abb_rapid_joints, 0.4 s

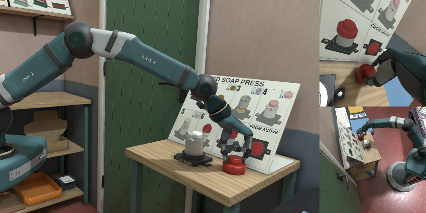R joints -5 43 72 29 0, 766 76 42, 0 0 -100, 100 8 0, 22, tips 15 20 124, 15 70 126, 7 43 72. Torso joints 471. Camera 583 -729 324, -6 98 -17, 100 7 5
MoveAbsJ [-4.9,42.5,71.5,28.8,0.1], vmax, fine, tool0;
g_MoveTo 22.1;
Set_thumb [15.1,19.5,124.4];
Set_index [15.3,70.1,125.5];
Set_middle [6.7,43.2,72.4];
Set_torso [471.5];

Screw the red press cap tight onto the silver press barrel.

MoveAbsJ [-4.9,42.0,71.1,29.8,0.1], vmax, fine, tool0;
g_MoveTo 6.8;
Set_thumb [16.1,36.6,121.4];
Set_index [17.3,53.0,121.5];
Set_middle [6.7,43.3,67.2];
